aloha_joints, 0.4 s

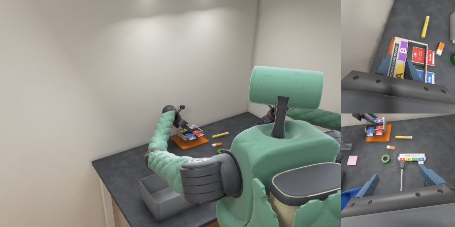R joints 35 73 -39 125 63 -58 -158, 707 -376 227, 58 28 -77, 44 -90 0, 110. L joints 61 5 -48 45 -106 66 -53, 1057 -81 78, 17 -62 -76, -97 -26 -1, 39. Torso joints 714. Base. Camera -660 577 1150, 84 -27 -46, -31 -95 -2
[1.071, 0.090, -0.844, 0.792, -1.847, 1.150, -0.932, 0.36, 0.615, 1.280, -0.687, 2.184, 1.093, -1.005, -2.751, 1.00, 0.714, 0.000, 0.000, 0.000]

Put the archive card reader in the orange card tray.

[1.055, 0.077, -0.844, 0.744, -1.831, 1.125, -0.988, 0.27, 0.615, 1.280, -0.687, 2.184, 1.093, -1.005, -2.751, 1.00, 0.714, 0.000, 0.000, 0.000]
